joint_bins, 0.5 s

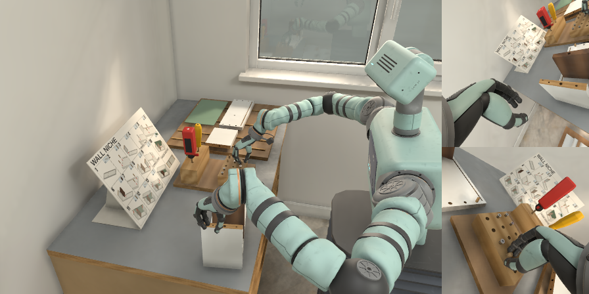R joints 43 68 -42 104 75 -61 42, 536 -285 78, 1 0 -100, 94 33 1, 11, tips 13 27 105, 20 50 106, 5 51 105. L joints 64 89 -43 115 105 -73 46, 498 295 264, 0 0 -100, -94 34 0, 20, tips 12 -23 104, 20 -55 105, 6 -56 106. Torso joints 242. Base. Camera 296 938 912, 22 -82 -52, -97 -25 -2

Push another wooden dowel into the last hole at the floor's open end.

128 128 128 128 128 128 128 2 129 132 127 128 125 127 128 124 127 128 128 128 128 128 128 128 65 128 128 128 128 128 128 128 128 128 128 128 128 128
